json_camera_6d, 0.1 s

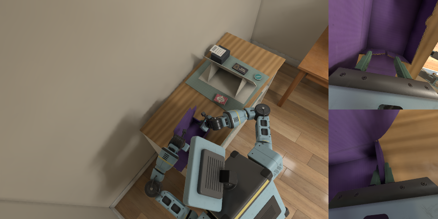R 261 100 1623, -40 2 92, 58 -77 27, 10. L 132 257 1522, 23 29 93, 80 49 -35, 63. Base. Camera 1562, -16 -43 -89
{"right": {"position": [0.261, 0.100, 1.623], "rotation": [-0.710, -0.639, -0.296, 0.581, -0.769, 0.267], "gripper": 0.010}, "left": {"position": [0.132, 0.257, 1.522], "rotation": [0.555, -0.823, 0.124, 0.800, 0.487, -0.351], "gripper": 0.063}, "base": [0.000, 0.000, 0.000]}

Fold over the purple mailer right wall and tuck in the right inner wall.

{"right": {"position": [0.262, 0.106, 1.639], "rotation": [-0.711, -0.642, -0.287, 0.582, -0.767, 0.270], "gripper": 0.008}, "left": {"position": [0.132, 0.263, 1.534], "rotation": [0.553, -0.821, 0.139, 0.799, 0.477, -0.366], "gripper": 0.065}, "base": [0.000, 0.000, 0.000]}
